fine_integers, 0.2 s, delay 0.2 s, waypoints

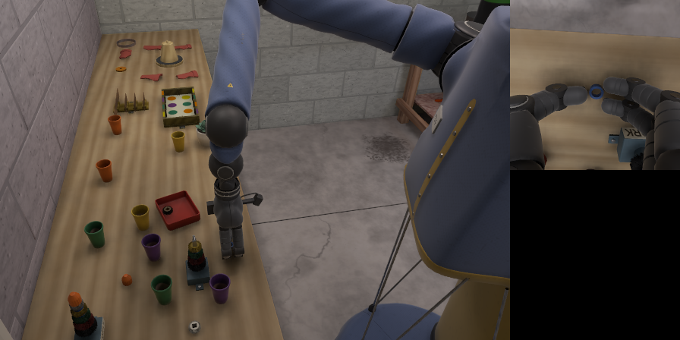R 604 67 750, 0 0 -100, -34 94 0, 18, tips 0 -21 158, 15 19 161, -15 20 160. Camera 431 787 1556, 12 -79 -60, -99 -15 1
60371,6658,75038,5360,-30937,25,1808,0,-2107,15826,1517,1936,16052,-1517,1965,16049

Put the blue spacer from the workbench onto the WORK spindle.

60370,6668,74966,5380,-31037,55,872,0,-1714,15924,1517,1445,16051,-1517,1474,16048
